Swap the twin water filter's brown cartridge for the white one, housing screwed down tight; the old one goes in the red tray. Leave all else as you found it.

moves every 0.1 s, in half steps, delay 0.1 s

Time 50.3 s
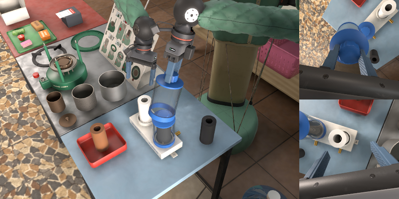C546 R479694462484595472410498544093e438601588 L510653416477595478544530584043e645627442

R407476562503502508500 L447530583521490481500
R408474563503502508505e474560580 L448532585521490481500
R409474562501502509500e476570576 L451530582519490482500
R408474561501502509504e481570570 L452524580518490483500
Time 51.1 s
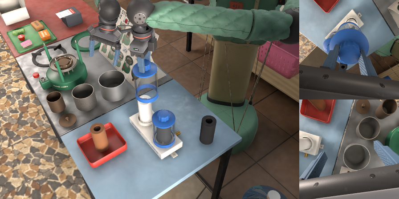C546 R440685487475593474411489544107e429631625 L488665447500600500537500593043e614630453

R483492514 L501566504
R496494505 L504570499
L506576501
L503578505
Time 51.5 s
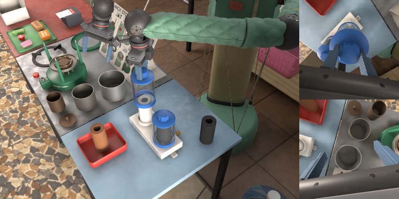C546 R434684491473593475412487545107e428638629 L486679449500600500537500593043e613637452

L501578504
L501574504
L502558503
L504542502
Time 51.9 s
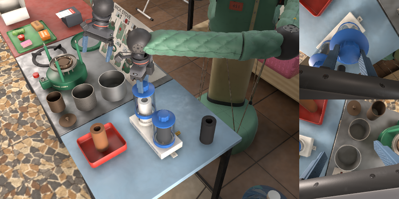C546 R434684491473593475412487545107e428638630 L485696450500600500537500593043e613646451

L506518501
hold
hold
hold
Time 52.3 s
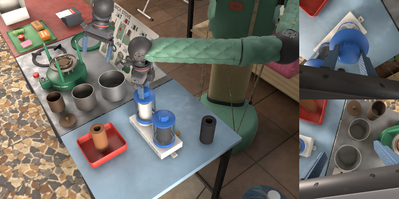C546 R434684491473593475412487545107e428638629 L486702450500600500537500593043e614649450

L501494502
hold
hold
R503494505
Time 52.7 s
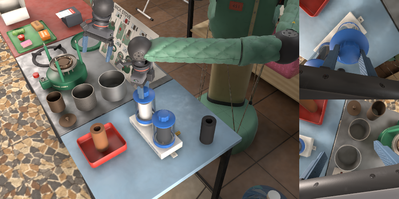C546 R434684491473593475412487545107e428638629 L486702450500600500537500593043e613649450

hold
R502496503
hold
hold
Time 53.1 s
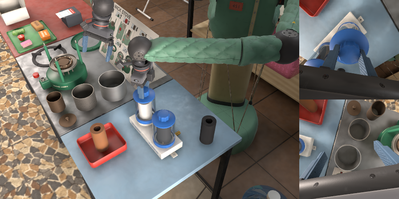C546 R434684491473593475412487545107e428639630 L486702450500600500537500593043e613649450

L503500501
L501508502
L502512503500498500500
L502512503
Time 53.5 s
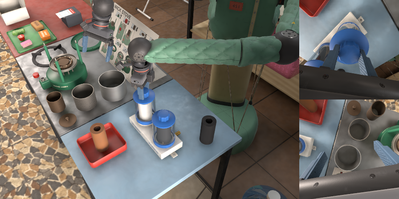C546 R434684491473593475412487545107e428638630 L485704450500600500537500593043e613650450

L503508501500510500500
L503502501500526500500
L504502502500554500500
L504502502500582500500
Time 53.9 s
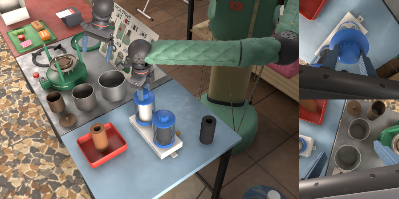C546 R434684491473593475412487545107e428638630 L485705450500600500548500588043e613651450

L504502502500602500500
L504502502500608500500
L504502502500610500500
L505502504500612500500
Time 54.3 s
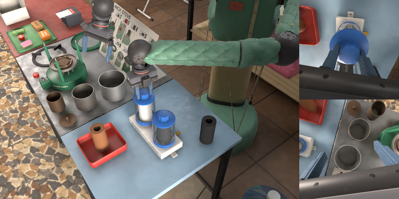C546 R434684491473593475412487545107e428638629 L485705449500600500594500535043e613651450

L505502504500612500500
L505502504500610500500
L505502504500608500500
L505502504500610500500
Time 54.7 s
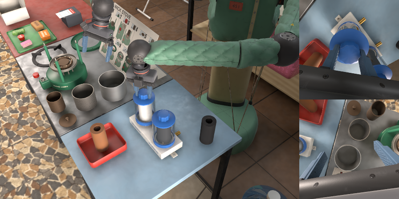C546 R434684491473593475412487545107e428638629 L485705449500600500591500458043e613652450

L507502503500610500500
L507502503500610500500
L507502503500610500500
L507502503499608498500
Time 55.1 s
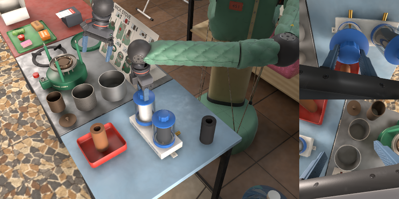C546 R434684491473593475412487545107e428638629 L485705450500600500534500406043e613652450

L508502502499610498500
L508502502499610498500
L508502502499610498500
L507502500499610498500
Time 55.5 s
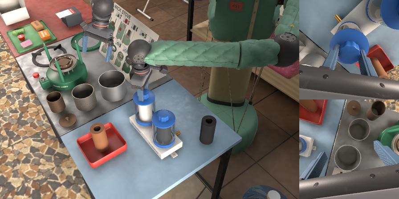C546 R434684491473593475412487545107e428638629 L485705450499600500457500410043e613653450

L507502500499608498500
L507502500499610498500
L507502500499608498500
L506502498499610498500
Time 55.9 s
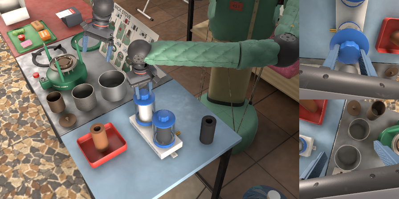C546 R434684491473593475412487545107e428638629 L485705450500600500406500466043e613653450

L506500498499608498500
L506500498499608498500
L506500498498608501500
L504500499498608501500
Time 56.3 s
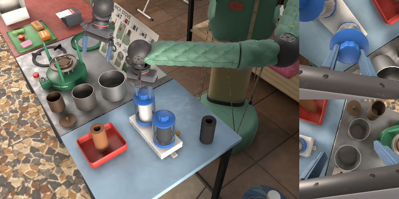C546 R434684491473593475412487545107e428638629 L485705450500600500409500542043e613653450

L504498499500610500500
L504498499500608500500
L504498499500580500500
L503498501500540500500
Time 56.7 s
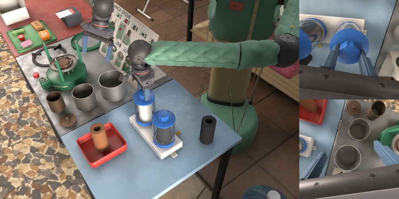C546 R434684491473593475412487545107e428638629 L485705450500600500465500593043e613654450

hold
hold
L503498501500492500524
L503498501500478500500
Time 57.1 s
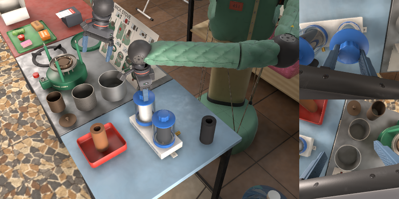C546 R434684491473593475412487545107e428638629 L485705450500600500473500596043e613654450

L503498501500446500500
L503498501500414500500e484516508
L504498502500396500500
L504498502498394501500
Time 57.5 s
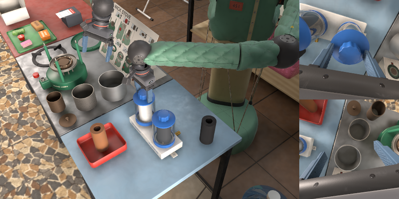C546 R434684491473593475412487545107e428638629 L485706450500600500433500574067e613654450

L504496502498392501500
L502494503500394500500
L501496502500394500500
L503496501500394500500
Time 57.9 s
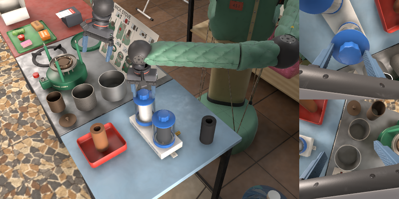C546 R434684491473593475412487545107e428638630 L485706450500600500400500506067e613654450

L504496502500392500500
L504496502500396500500
L504496502498394501500
L503498501498392501500
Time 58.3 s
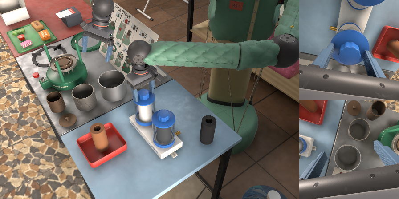C546 R434684491473593475412487545107e428638630 L485706450501600500424501435067e613654450

L503498501500392500500
L504498502500394500500
L504496502500392500500
L504496502498392501500
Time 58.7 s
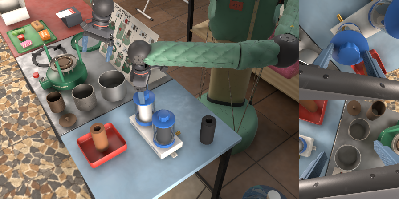C546 R434684491473593475412487545107e428638630 L485706450501600500493500400067e613653450

L501496502498394501500
L502496503500392500500
L504496502500392500500
L503496501500392500500
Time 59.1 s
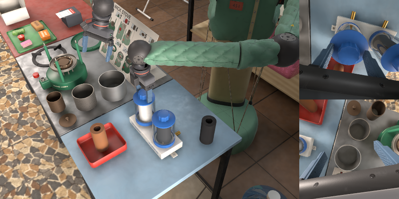C546 R434684491473593475412487545107e428638630 L485706450500600500557500418067e613653450

L503496501500392500500
L502496503500394500500
L504496502498394501500
L504496502498392501500
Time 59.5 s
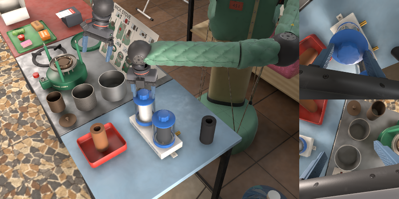C546 R434684491473593475412487545107e428638630 L485706450500600500598500481067e613652450

L503496501500394500500e482514509
L501496502500392500500
L501498502500392500500
L504496502500400500464
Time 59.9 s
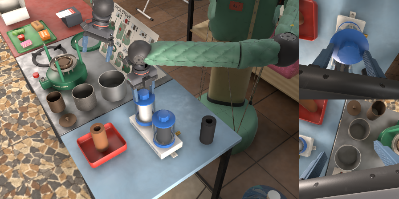C546 R434684491473593475412487545107e428639630 L485706450500600500577500564067e613652450

L504496502500430500500
L504496502500464500500
L504498502500494500500
L504500502500516500500
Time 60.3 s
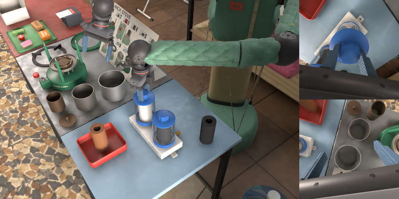C546 R434684491473593475412487545107e428638630 L485705450500600500543500590043e613651450

L504500502500554500500
L504500502500590500500
L504500502500606500500
L504500502500608500500
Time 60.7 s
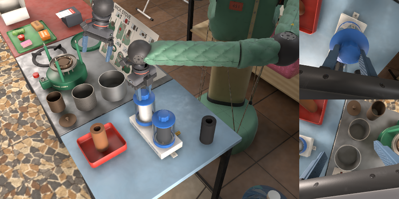C546 R434684491473593475412487545107e428638629 L485705450500600500578500563043e613652450

L504500502500612500500
L505500504500612500500
L505500504500612500500
L505500504500612500500
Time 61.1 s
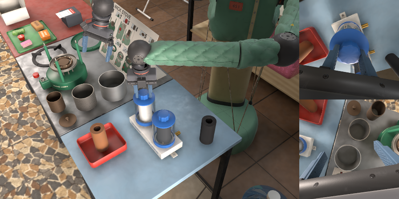C546 R434684491473593475412487545107e428638630 L485706449500600500599500488043e613652450

L505500504502608499500
L507500503502610499500
L507500503502610499500
L507500503500610500500
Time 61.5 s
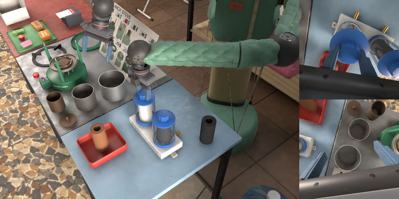C546 R434684491473593475412487545107e428638630 L485706450500600500563500422043e613653450

L507500503500612500500
L508500502501608497500
L508500502501612497500
L508500502499612498500
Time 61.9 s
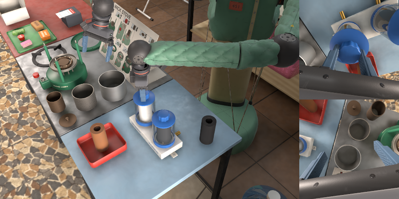C546 R434684491473593475412487545107e428638630 L485706450499600500499500400043e613653450

L507500500499610498500
L507500500499608498500
L507500500499610498500
L507500500499610498500
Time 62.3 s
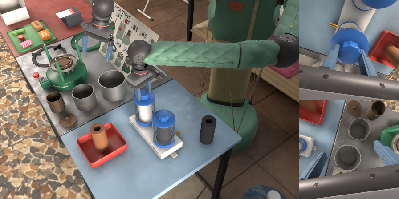C546 R434684491473593475412487545107e428638629 L485706450500600500421500438043e613653450

L506500498499610498500
L506500498499610498500
L506500498499612498500
L506500498499612498500
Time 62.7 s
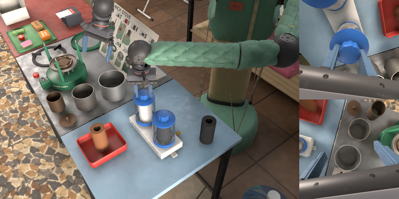C546 R434684491473593475412487545107e428638629 L485706450500600500400500502043e613654450

L506500498500610500500
L504500499500608500500
L504500499500610500500
L504500499500606500500
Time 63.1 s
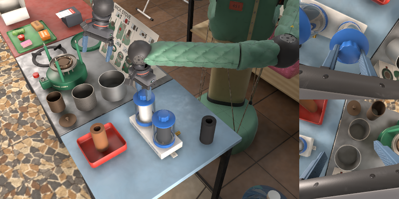C546 R434684491473593475412487545107e428638629 L485706450500600500438500579043e613654450

L503500501500568500500
hold
L503500501
hold
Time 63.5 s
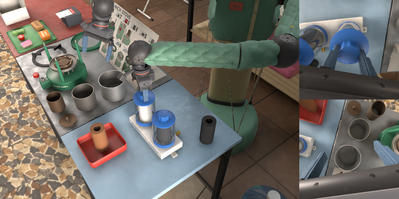C546 R434684491473593475412487545107e428638629 L485706450500600500473500596043e613654450

L504496502
hold
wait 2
L503498501500492500524
L503500501500480500500
